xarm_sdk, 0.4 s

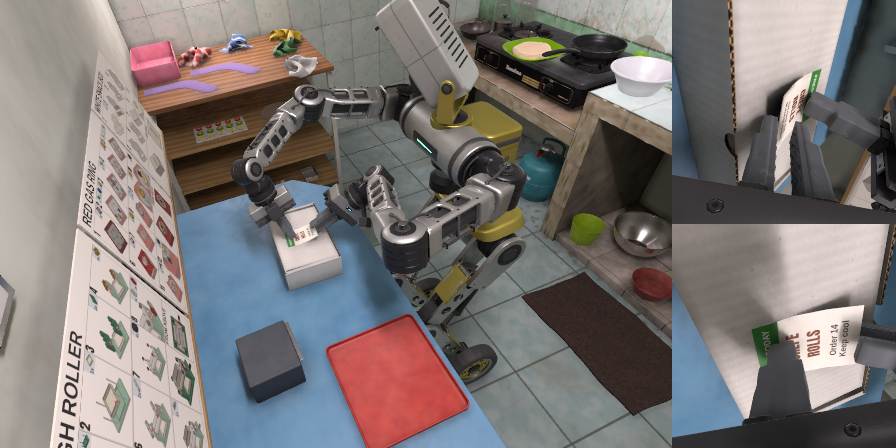R 495 -11 82, -30 25 -92, -95 -6 29, 0. L 424 -1 89, 80 -19 -57, 56 -13 82, 12. Base. Camera 598 783 832, -20 -70 -68, -93 36 -9
right.set_servo_cartesian([495.5, -11.0, 81.7, 162.4, 15.0, -91.3])
right.set_gripper_position(0)
left.set_servo_cartesian([424.3, -1.4, 89.2, 125.0, -0.1, 76.8])
left.set_gripper_position(94)
base.move(0.0, 0.0, 0.0)

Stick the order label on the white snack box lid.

right.set_servo_cartesian([493.4, -11.4, 86.8, 162.1, 14.7, -91.4])
left.set_servo_cartesian([392.0, -0.6, 103.6, 125.1, -0.1, 76.9])
